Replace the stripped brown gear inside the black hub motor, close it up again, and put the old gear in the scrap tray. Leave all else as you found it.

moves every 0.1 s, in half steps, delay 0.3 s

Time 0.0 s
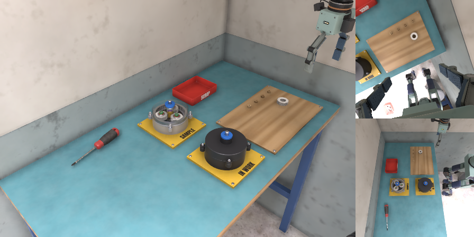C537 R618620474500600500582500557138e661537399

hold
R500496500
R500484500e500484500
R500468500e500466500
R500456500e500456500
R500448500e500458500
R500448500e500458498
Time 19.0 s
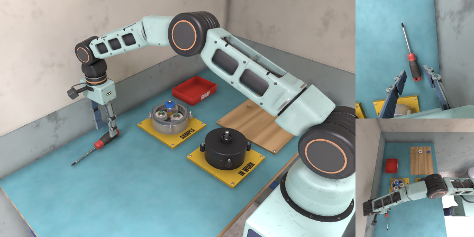C537 R438666452500600500420500560056e509566410

R500524498
R500512500
hold
hold
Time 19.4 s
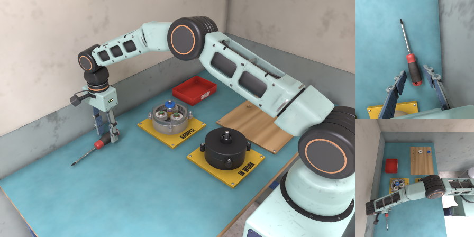C537 R439673452500600500420500560056e509569411

R500500500500500500460
R500500500500500500460
R500500500500500500460
R500500500500500500460
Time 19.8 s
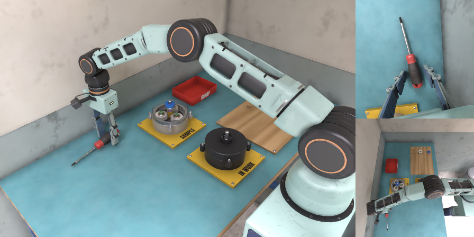C537 R438674452500600500420500560056e509570411

R500500500500500500464
hold
hold
hold
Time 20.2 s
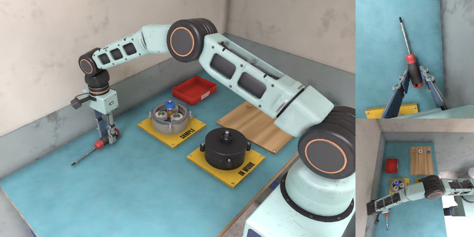C537 R438674452500600500420500560033e509570411

R500494500
R500484500
R500464500
R500444500
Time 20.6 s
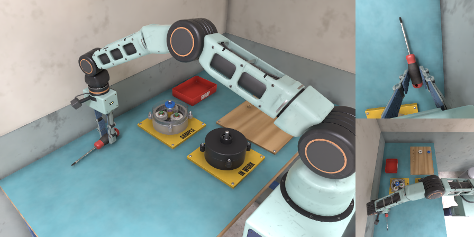C537 R438674452500600500420500560032e509569411

R500424500
R500412500
R500412498
R502420498
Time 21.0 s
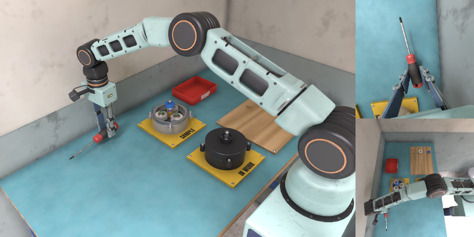C537 R438663452500600500420500560032e510564410

R500440498
R500460500
R500486500
hold
